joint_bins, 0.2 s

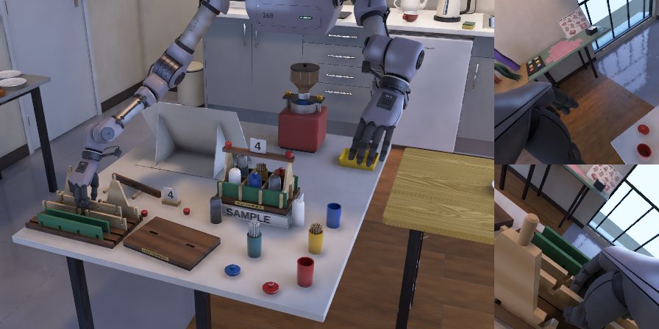R joints 15 29 45 54 -33 -36, 467 -547 63, 0 0 -100, 100 -3 0, 17, tips 15 30 125, 22 62 125, 5 63 125, -11 40 66, -27 38 60. L joints 31 21 103 34 -100 5, 573 328 438, -9 -16 -98, -98 16 7, 96, tips 15 12 123, 26 -105 124, 5 -106 125, -16 -106 122, -40 -102 103. Torso joints 638. Base. Camera 1757 466 966, -84 -30 -44, -34 94 -1

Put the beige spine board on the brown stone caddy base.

128 128 128 128 128 128 40 128 130 128 128 128 128 128 127 128 128 128 128 128 128 128 128 128 128 128 128 128 255 128 128 128 128 128 128 128 128 128 128 128 128 128 128 128 128 128 128 128
